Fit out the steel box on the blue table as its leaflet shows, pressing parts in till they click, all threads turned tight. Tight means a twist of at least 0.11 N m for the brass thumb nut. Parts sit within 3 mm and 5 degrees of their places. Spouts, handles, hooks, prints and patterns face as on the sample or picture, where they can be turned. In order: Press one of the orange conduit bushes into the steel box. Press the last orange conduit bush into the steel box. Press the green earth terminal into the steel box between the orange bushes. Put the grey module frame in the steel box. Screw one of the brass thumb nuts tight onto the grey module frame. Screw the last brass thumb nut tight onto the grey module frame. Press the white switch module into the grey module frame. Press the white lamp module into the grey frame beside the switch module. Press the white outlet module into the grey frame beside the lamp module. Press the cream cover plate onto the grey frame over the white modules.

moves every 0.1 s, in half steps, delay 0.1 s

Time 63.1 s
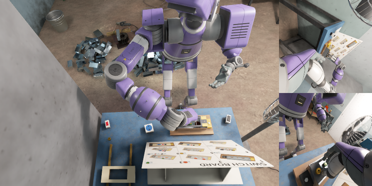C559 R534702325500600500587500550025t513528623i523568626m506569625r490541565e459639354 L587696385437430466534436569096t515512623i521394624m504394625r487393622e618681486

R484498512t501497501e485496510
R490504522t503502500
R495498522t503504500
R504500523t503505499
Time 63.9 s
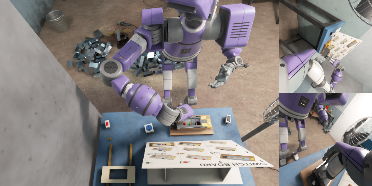C559 R531702330500600500587500550033t517521625i523568626m506569625r490540566e454638357 L587696385437430466534436569096t515512623i521394624m504394625r487393622e618681485

R515498477t497506499
R508498469t493504499
R501500470t492499500
R486502478t493494501
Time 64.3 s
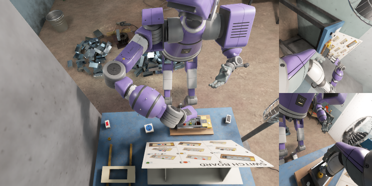C559 R534702327500600500587500550020t519534623i523568626m506569625r490540566e458639355 L587696385437430466534436569096t515512623i521394624m504394625r487393622e618681485

R477502485t495492502
R479500500t498491502e488494508
R485500513t500492501
R490500522t502495501
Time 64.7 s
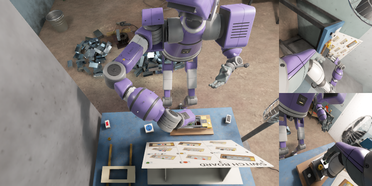C559 R531702324500600500587500550026t511528624i523568626m506569625r490540566e457639355 L587696385437430466534436569096t515512623i521394624m504394625r487393622e618681485

R494500524t504497500
R502500524t506501500
R513500521t506503500
R520500514t505507499
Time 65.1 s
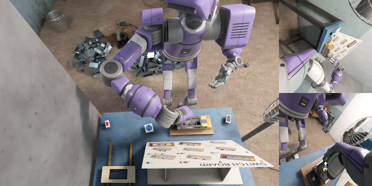C559 R530702329500600500587500550035t512518625i523568626m506569625r490540566e454639358 L587696385437430466534436569096t515512623i521394624m504394625r487393622e618681485

R524500503t503509499
R522498489t501510499
R517498477t497509499
R509500471t493506499
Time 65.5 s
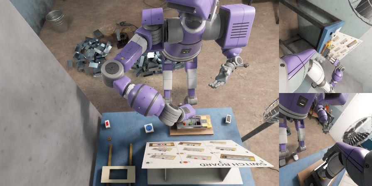C559 R533702330500600500587500550030t522523625i523568626m506569625r490540566e456639356 L587696385437430466534436569096t515512623i521394624m504394625r487393622e618681485

R501500470t491503500e513498491
R488498474t488497501e505498496
R476500481t491492501e495498504
R467500492t493488502
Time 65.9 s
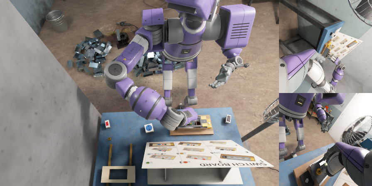C559 R534702325500600500587500550017t517537622i523568626m506569625r490540566e459639355 L587696385437430466534436569096t515512623i521394624m504394625r487393622e618681486

R464502502t498488502
R478504505t502493501
Rt504498501
Rt504501500
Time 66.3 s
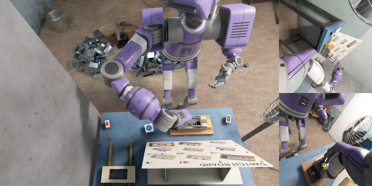C559 R527702325500600500587500550029t511524624i523568626m506569625r490540566e455639357 L587696385437430466534436569096t515512623i521394624m504394625r487393622e618681485

hold
R500500500
hold
hold
R505500503e499506498
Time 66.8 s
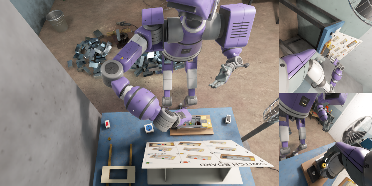C559 R527702325500600500587500550028t514525624i523568626m506569625r490540566e455639357 L587696385437430466534436569096t515512623i521394624m504394625r487393622e618681485

R509500508e499508498
R509500516
R507498520
R510500523t501501500
